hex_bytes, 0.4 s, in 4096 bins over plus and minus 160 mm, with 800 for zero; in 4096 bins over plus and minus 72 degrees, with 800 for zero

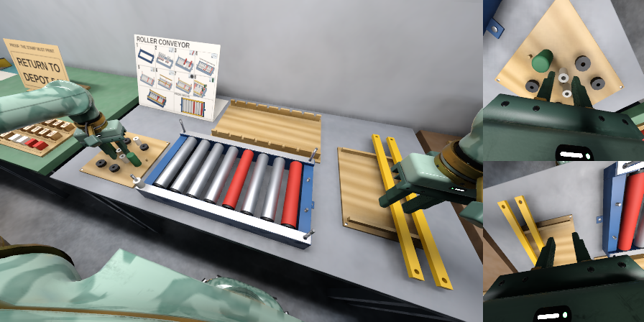R 321 315 136, 0 100 0, -95 0 30, 33. L -424 427 369, 0 100 -1, -96 0 -29, 33. Base. Head 17 52. Camera 470, 0 78 62, 100 0 0

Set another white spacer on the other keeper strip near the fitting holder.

800800800800800800B268027FD8C1800800800B27800800800800800
